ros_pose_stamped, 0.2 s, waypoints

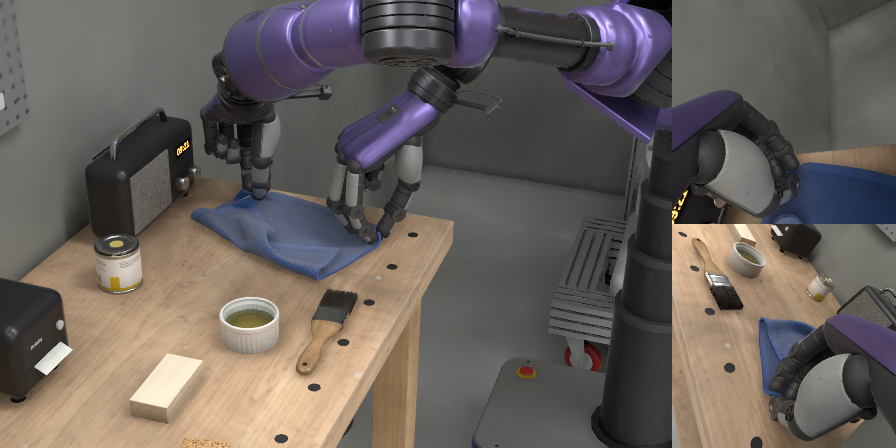R 486 419 25, 0 1 -100, 77 64 1, 3, tips 28 73 213, 40 102 217, 11 102 216, -17 71 112, -37 69 101. L 750 346 24, 0 0 -100, -49 87 0, 4, tips 28 -70 213, 40 -99 217, 11 -101 216, -17 -70 112, -37 -69 101. Camera -31 2022 940, 31 -82 -48, -94 -35 0
right_pose: {position: {x: 0.4861, y: 0.4193, z: 0.0252}, orientation: {x: 0.426, y: 0.905, z: 0.004, w: 0.001}}
right_gripper: {position: 0.0032}
right_thumb: {thumb_x: 0.0276, thumb_y: 0.0727, thumb_z: 0.2128}
right_index: {index_x: 0.0405, index_y: 0.1022, index_z: 0.2172}
right_middle: {middle_x: 0.0106, middle_y: 0.1019, middle_z: 0.2159}
right_ring: {ring_x: -0.0172, ring_y: 0.0705, ring_z: 0.1119}
right_little: {little_x: -0.0372, little_y: 0.0692, little_z: 0.1007}
left_pose: {position: {x: 0.7502, y: 0.3463, z: 0.0245}, orientation: {x: -0.255, y: 0.967, z: 0.002, w: 0.002}}
left_gripper: {position: 0.0036}
left_thumb: {thumb_x: 0.0282, thumb_y: -0.0701, thumb_z: 0.2134}
left_index: {index_x: 0.0399, index_y: -0.0991, index_z: 0.2173}
left_middle: {middle_x: 0.0108, middle_y: -0.1007, middle_z: 0.2161}
left_ring: {ring_x: -0.0171, ring_y: -0.0703, ring_z: 0.1122}
left_little: {little_x: -0.0371, little_y: -0.0695, little_z: 0.1012}

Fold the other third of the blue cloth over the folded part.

right_pose: {position: {x: 0.4872, y: 0.4203, z: 0.0228}, orientation: {x: 0.426, y: 0.905, z: 0.000, w: 0.000}}
right_gripper: {position: 0.0000}
right_thumb: {thumb_x: 0.0310, thumb_y: 0.0992, thumb_z: 0.2018}
right_index: {index_x: 0.0386, index_y: 0.0873, index_z: 0.2123}
right_middle: {middle_x: 0.0097, middle_y: 0.0881, middle_z: 0.2105}
right_ring: {ring_x: -0.0172, ring_y: 0.0710, ring_z: 0.1071}
right_little: {little_x: -0.0362, little_y: 0.0701, little_z: 0.0969}
left_pose: {position: {x: 0.7484, y: 0.3489, z: 0.0217}, orientation: {x: -0.254, y: 0.967, z: -0.001, w: 0.001}}
left_gripper: {position: 0.0000}
left_thumb: {thumb_x: 0.0307, thumb_y: -0.0977, thumb_z: 0.2021}
left_index: {index_x: 0.0379, index_y: -0.0851, index_z: 0.2122}
left_middle: {middle_x: 0.0097, middle_y: -0.0873, middle_z: 0.2104}
left_ring: {ring_x: -0.0171, ring_y: -0.0702, ring_z: 0.1073}
left_little: {little_x: -0.0361, little_y: -0.0704, little_z: 0.0973}
